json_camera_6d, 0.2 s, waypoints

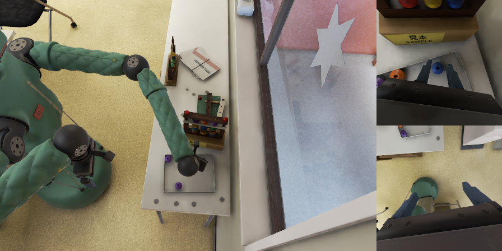R -314 144 872, -3 49 87, 10 87 -49, 110. L 52 157 1264, 25 -3 97, 88 43 -22, 37. Base. Camera 1221, 3 -49 -87
{"right": {"position": [-0.314, 0.144, 0.872], "rotation": [0.995, -0.072, 0.073, 0.099, 0.867, -0.488], "gripper": 0.110}, "left": {"position": [0.052, 0.157, 1.264], "rotation": [0.411, -0.902, -0.136, 0.876, 0.431, -0.215], "gripper": 0.037}, "base": [0.000, 0.000, 0.000]}

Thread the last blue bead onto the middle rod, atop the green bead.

{"right": {"position": [-0.314, 0.143, 0.872], "rotation": [0.995, -0.072, 0.074, 0.099, 0.867, -0.488], "gripper": 0.110}, "left": {"position": [0.052, 0.158, 1.268], "rotation": [0.409, -0.903, -0.131, 0.876, 0.429, -0.220], "gripper": 0.041}, "base": [0.000, 0.000, 0.000]}
